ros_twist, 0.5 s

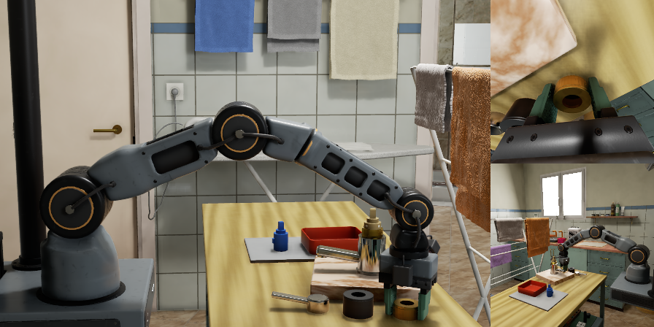R 655 -28 15, 0 0 -100, 85 -52 0, 49. Base. Camera 272 -1264 493, 7 98 -16, 100 -7 0

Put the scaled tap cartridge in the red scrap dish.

twist: {linear: {x: 0.001, y: 0.000, z: 0.004}, angular: {x: 0.00, y: 0.00, z: 0.00}}
gripper: {position: 0.060}
cmd_vel: {linear: {x: 0.000, y: 0.000}, angular: {z: 0.000}}
